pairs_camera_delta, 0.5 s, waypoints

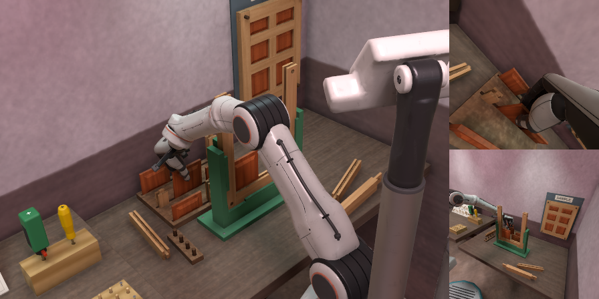R -140 77 1768, 31 65 69, -63 -40 66, 11, tips 20 46 178, 30 79 179, 6 78 178, -15 60 82, -31 59 74. Base. Camera 1133, -5 -83 -55

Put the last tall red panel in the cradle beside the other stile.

position x=+50 y=-118 z=-85 rotation rx=-7.2 ry=+3.0 rz=-1.5 grip=-11 thumb thumb_x=-1 thumb_y=+16 thumb_z=-4 index index_x=-1 index_y=-9 index_z=-3 middle middle_x=+1 middle_y=-9 middle_z=-5 ring ring_x=+0 ring_y=+0 ring_z=+0 little little_x=+1 little_y=+1 little_z=+0 | base forward=+0 left=+0 turn_left=+0.0
